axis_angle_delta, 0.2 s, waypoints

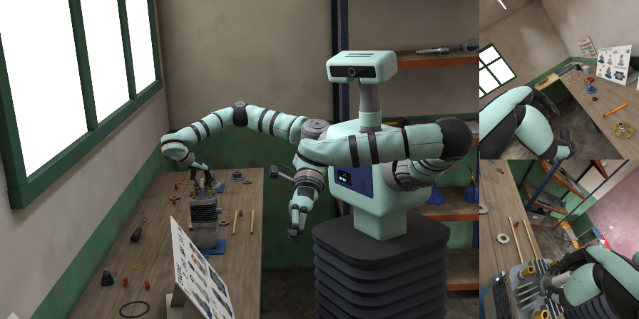R 380 -478 241, 0 0 -100, -100 -2 0, 14, tips 14 29 103, 21 56 104, 5 55 104. L 549 403 413, 41 11 -91, -44 -85 -30, 13, tips 14 -21 91, 14 -57 91, 6 -36 62. Base. Camera 1076 1280 886, -42 -86 -28, -89 45 -7

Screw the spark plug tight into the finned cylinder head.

right position: -0.1 -0.1 -0.3; rotation: 0.00 0.01 -1.00 51.7; gripper: 0.1; thumb: 0.2 1.8 -0.7; index: -0.2 -1.2 -0.4; middle: -0.1 -0.9 -0.4
left position: 0.0 0.0 0.0; gripper: 1.3; thumb: 0.1 0.1 0.0; index: 0.0 0.0 0.0; middle: 0.0 0.0 0.0
base: 0.0 0.0 0.0
